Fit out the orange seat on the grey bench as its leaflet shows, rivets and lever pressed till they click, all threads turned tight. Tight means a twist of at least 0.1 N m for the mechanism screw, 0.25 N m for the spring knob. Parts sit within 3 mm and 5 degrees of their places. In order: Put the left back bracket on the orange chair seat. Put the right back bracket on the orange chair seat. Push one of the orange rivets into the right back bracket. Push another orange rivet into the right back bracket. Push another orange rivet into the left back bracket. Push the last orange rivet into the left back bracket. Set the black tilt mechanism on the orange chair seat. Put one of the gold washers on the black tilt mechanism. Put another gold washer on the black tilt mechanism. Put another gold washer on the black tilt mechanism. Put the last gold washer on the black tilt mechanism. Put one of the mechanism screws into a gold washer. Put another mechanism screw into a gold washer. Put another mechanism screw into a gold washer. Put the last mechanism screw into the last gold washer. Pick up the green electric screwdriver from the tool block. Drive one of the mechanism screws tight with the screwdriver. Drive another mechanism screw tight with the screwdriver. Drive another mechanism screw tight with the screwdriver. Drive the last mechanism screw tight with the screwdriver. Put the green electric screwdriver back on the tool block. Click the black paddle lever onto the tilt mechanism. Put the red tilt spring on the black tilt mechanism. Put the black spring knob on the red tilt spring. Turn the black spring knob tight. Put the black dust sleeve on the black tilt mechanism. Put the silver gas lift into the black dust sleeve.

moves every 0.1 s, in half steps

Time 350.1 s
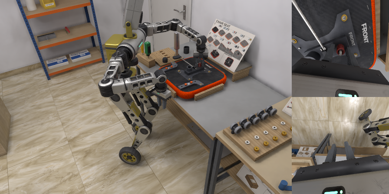C538 R503727518501600501431500573026e431676505 L586749663500600500599500488036e541683719

hold
L500496500500498500500
L499478502500492500500
L496458505500484500505
L474454524500474500500
L449462546500466500508e466478559
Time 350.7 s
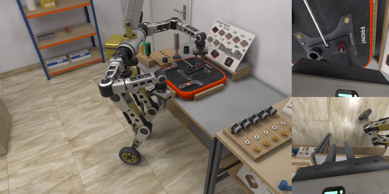C538 R503727518501600501431500573026e431676505 L584742665500600500600500500041e539680722

L434478562500462500500e451482573
L426494568499464502504
L421500571499466502500
L421502571499466502503
L421502571499464502500
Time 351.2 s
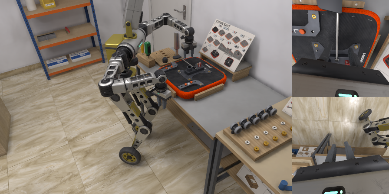C538 R503727518501600501431500573026e431676505 L564739684501600500594499533051e522678743

L423502571501464502503
L423502571501466502500
L421504571500466500504
L423512569500464500500
L426526566499464502503e395494530
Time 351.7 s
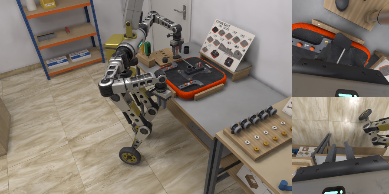C538 R503727518501600501431500573026e431676505 L542740703501600500578499563058e495677757

L430542563499464502500e400496521
L434554560500466500503e407492510
L438558557500466500500e418488503
L441558553499468502500
L452548542500474500500
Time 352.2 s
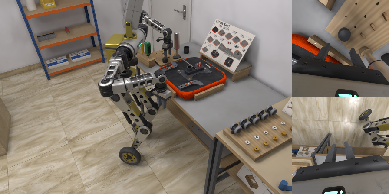C538 R503727518502600501431500573026e431676505 L526753718500600500556500583064e470674759

L466534530500482500500
L483516516500490500500
L496504505502496501503
hold
L500500500
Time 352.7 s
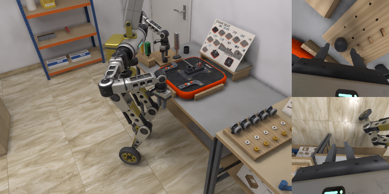C538 R503727518501600501431500573026e431676505 L520759723500600500545500589067e466672759

hold
hold
hold
L501514502500500500494
L503530503498500499489
L501534502
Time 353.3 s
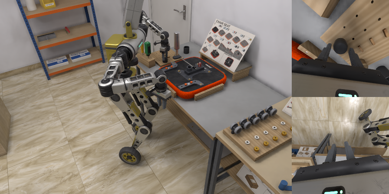C538 R503727518501600501431500573026e431676505 L520763724500600500545500589056e468673759

L499532502
L500520500
hold
hold
hold
L500500500500500500460
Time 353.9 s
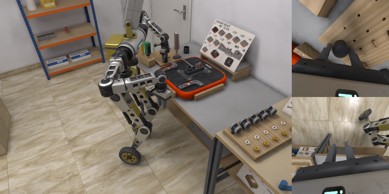C538 R503727518501600501431500573026e431676505 L520767724500600500545500589056e470673759

L500500500500500500460
L500500500500500500460
L500498500500500500490
L500498500500500500490
L500500500500500500490
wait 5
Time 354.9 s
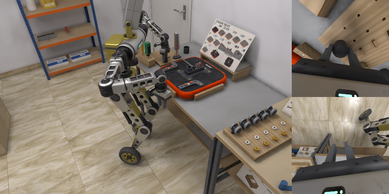C538 R503727518501600501431500573026e431676505 L520767724500600500545500589047e470673759

L500478500e484504497
L505456497500498500500e473500498
L517436484500486500500e488502499
L531422472500476500500e506512500
L537416465499470502500
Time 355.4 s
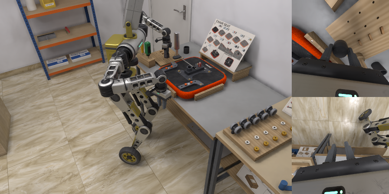C538 R503727518501600501431500573026e431676505 L525751720500600500534500594047e467674759

L540416462499466502500
L546420457500464500500
L551428453500464500500
L562448445500462500500
L570468437500462500500
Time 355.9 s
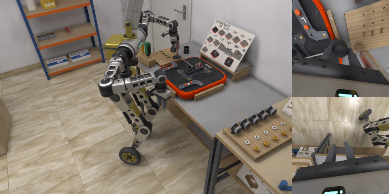C538 R503727518501600501431500573026e431676505 L539733706500600500500500600047e485677759

L574484432500464500500
L575494430500466500500
L575500430501466498500e603500455
L574502432501466498500e594496450
L576500433499466498500e587498444
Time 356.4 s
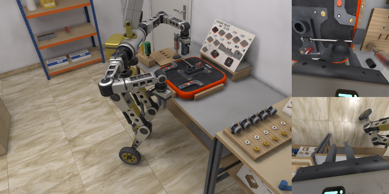C538 R503727518502600501431500573026e431675505 L558731689500600500470500596047e515677748

L576500433499466498500e581500438
L574500432500466500500e576500433
L575498430501466498500e567498428
L574498432501466498500e561498426
L570502437499468498500e552500428
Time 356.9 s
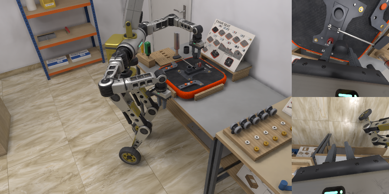C538 R503727518502600501431500573026e431676505 L580731668500600500439499579047e535677728

L553512455499478498500e535504446
L530520475501488498500
L513516491501494498500
hold
hold
hold
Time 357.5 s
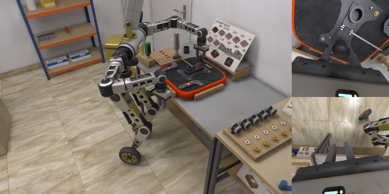C538 R503727518501600501431500573026e431676505 L586735664501600501432500573047e541678720

hold
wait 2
L498508499
L499518498
L499520498
L500516500498500501500
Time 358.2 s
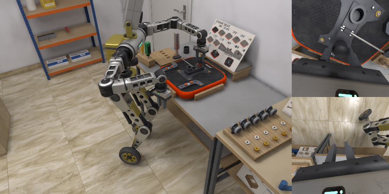C538 R503727518501600501431500573026e431676505 L586737663501600501432500573047e541679720

L500508500
L500502500500500500500
hold
hold
L500502500500542500500
L500502500500584500500
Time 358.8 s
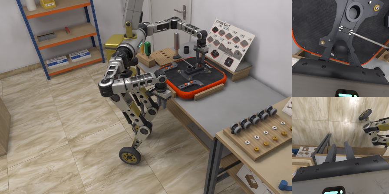C538 R503727518501600501431500573026e431676505 L586739663500600500442500581047e541680720

L500502500500600500500e500498500
L500502500500600500500
L500502500500600500500
L500502500500600500500
L500502500500602500500e499492502
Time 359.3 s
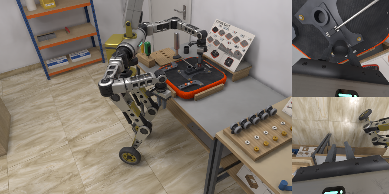C538 R503727518501600501431500573026e431676505 L586739663500600499541501591047e541680720

L500502500500602500500
L500502500500600500500
L500502500500600500500
L498502499500600500500
L498500499500602500500
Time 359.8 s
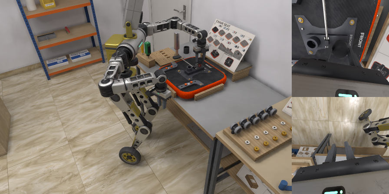C538 R503727518501600501431500573026e431676505 L586739663500600500598500519047e541680720

L498502499500602500500e500496500
L498502499500600500500
L498502499500600500500
L498502499500602500500
L498502499500602500500e499494502
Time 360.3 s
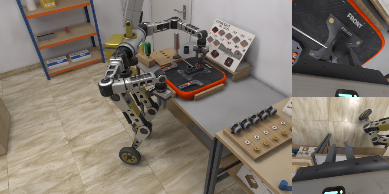C538 R503727518501600501431500573026e431676505 L586739663500600500572500431047e541680720

L498502499500600500500
L498502499500600500500
L498500499500602500500
L498500499500602500500
L498502499500600500500e499494502
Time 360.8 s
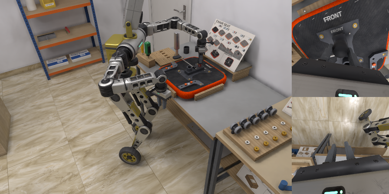C538 R503727518501600501431500573026e431676505 L586739663500600500494500400047e541679719

L498502499500600500500
L498502499500594500500
L498500499500560500500
hold
hold
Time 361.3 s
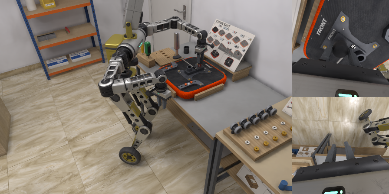C538 R503727518501600501431500573026e431676505 L586739663500600500436500424047e541679719

hold
L498502499500500500512
hold
hold
hold
L500498500500474500500
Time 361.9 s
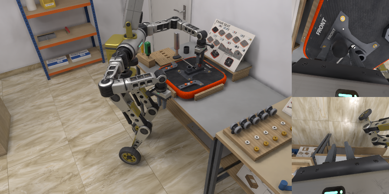C538 R503727518501600501431500573026e431676505 L586739663500600500435500424059e541679720

L500498500500430500500
L500500500500402500500
L500500500500394500500e500496500
L500500500500392500500
L500498500500392500500
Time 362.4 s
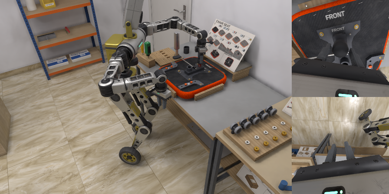C538 R503727518502600501431500573026e431676505 L586739663500600500515500401059e541679720

L500500500500392500500
L502500501500392500500e500498500
L500500500500392500500
L500500500500392500500
L500500500500392500500e499496502
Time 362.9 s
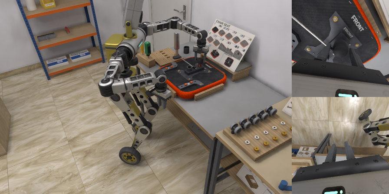C538 R503727518501600501431500573026e431676505 L586739663500600500592500462059e541680720

L500500500500390500500
L500498500500392500500
L500500500500392500500
L500500500500392500500e500498500
L500500500500392500500
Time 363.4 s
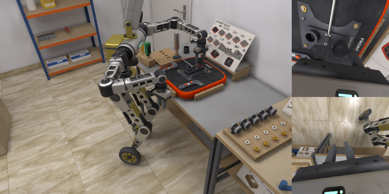C538 R503727518501600501431500573026e431676505 L586739663500600500580500559059e541679720

L500498500500392500500
L500500500500392500500
L500500500500392500500e499494502
L500500500500392500500
L500498500498392499500
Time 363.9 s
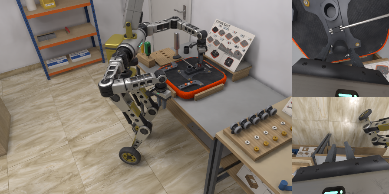C538 R503727518501600501431500573026e431676505 L586738663500600500491500600059e541679720

L500500500500392500500
L500502500500392500500
L501500498500392500500e500494500
L499500502500392500500
L500498500500392500500
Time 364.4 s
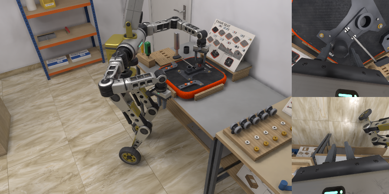C538 R503727518501600501431500573026e431676505 L586738663500600500410500544059e541679720

L500500500500392500500
L500500500501392498500
L500500500500416500500
L500500500500460500500
L500500500500490500500
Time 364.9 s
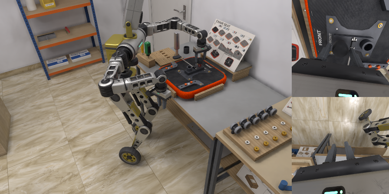C538 R503727518501600501431500573026e431676505 L586738663500600500406500466059e541680719

hold
L500500500500500500460
L500500500500500500460
L498500499500500500460
L498500499500500500490
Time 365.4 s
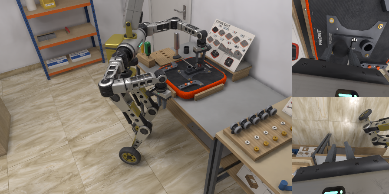C538 R503727518501600501431500573026e431676505 L586738663500600500406500466047e541680720

L498500499500526500490e499490502
L498500499500570500490
L498500499500598500500
L498500499500608500500
L498500499500610500500
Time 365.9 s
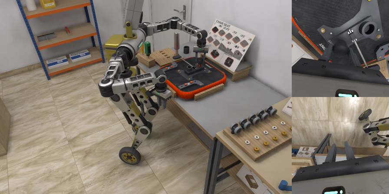C538 R503727518501600501431500573026e431676505 L586738663500600500404500529046e541680720

L498500499500610500500e500498500
L498500499500610500500
L498500499500608500500
L498500499500608500500e499496502
L498500499500610500500
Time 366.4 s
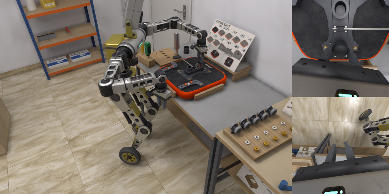C538 R503727518501600501431500573026e431676505 L586738663500600500485501599046e541679720

L498500499500610500500
L498500499500610500500
L498500499500610500500e500498500
L498500499500608500500
L498500499500608500500
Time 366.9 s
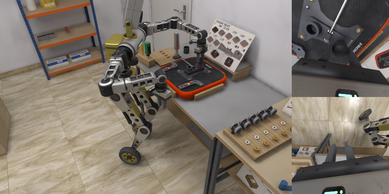C538 R503727518501600501431500573026e431675505 L586739663500600499577500564046e540679720

L498500499502610501500
L498500499502610501500e500494500
L498500499500610500500
L498500499500610500500
L498500499500608500500
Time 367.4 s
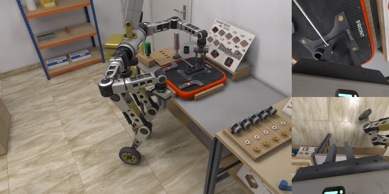C538 R503727518501600501431500573026e431676505 L586739663500600500594500466046e541679720

L498500499500608500500e500498500
L498500499500610500500
L498500499500610500500
L498500499500608500500e499494502
L498500499500608500500
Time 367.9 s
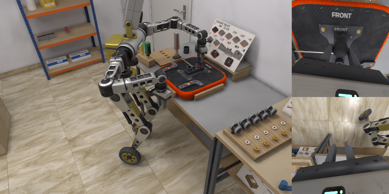C538 R503727518501600501431500573026e431676505 L586739663500600500520500402046e541679719

L498500499500610500500
L498500499500610500500
L498500499500610500500
L498500499500584500500e500498500
L498500499500540500500
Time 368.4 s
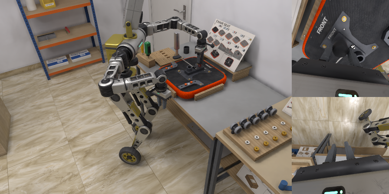C538 R503727518501600501431500573026e431676505 L586739663500600500437500422046e541679719

hold
L498500499500502500500
hold
hold
L498500499500500500512
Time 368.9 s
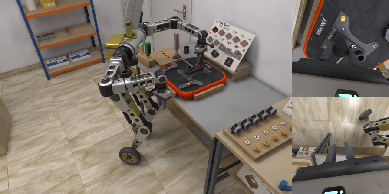C538 R503727518501600501431500573026e431676505 L586739663500600500435500424047e541679719

hold
L500500500
hold
L502500501500474500500
L500500500500432500500
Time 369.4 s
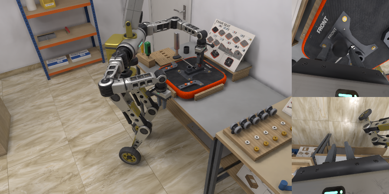C538 R503727518501600501431500573026e431676505 L586739663500600500447500415058e541679719

L500500500500402500500e499494502
L500500500500392500500
L500498500500392500500
L500500500500392500500
L500500500500392500500
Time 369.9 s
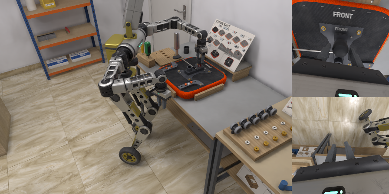C538 R503727518501600501431500573026e431676505 L586739663500600500544500410058e541679720

L500500500500392500500e500498500
L500500500500392500500
L500500500500392500500
L500500500500392500500e499496502
L500500500500392500500
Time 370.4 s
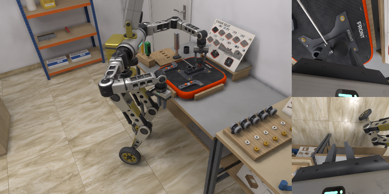C538 R503727518501600501431500573026e431676505 L586739663500600500600500491058e541679720

L500500500500392500500
L500500500500392500500
L500500500500392500500
L500500500500392500500e500496500
L500500500500392500500
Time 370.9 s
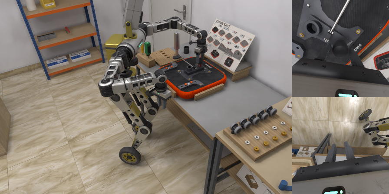C538 R503727518502600501431500573026e431676505 L586739663500600500559500581058e541679720

L501500498500392500500
L500500500500392500500
L500500500500390500500e500500500
L499500502500390500500
L500500500500392500500
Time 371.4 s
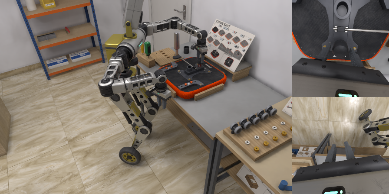C538 R503727518501600501431500573026e431676505 L586738663500600500461500592058e541680720

L500500500500392500500e500500500
L500500500500392500500
L500500500499392498500e499498502
L500502500501392498500
L500500500500392500500
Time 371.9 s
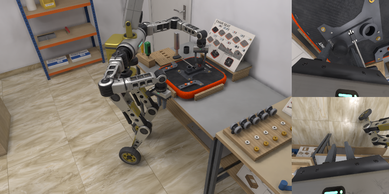C538 R503727518502600501431500573026e431676505 L586739663500600500401500514058e541680720

L500500500500392500500e500498500
L500500500500416500500
L500498500500460500500
hold
hold
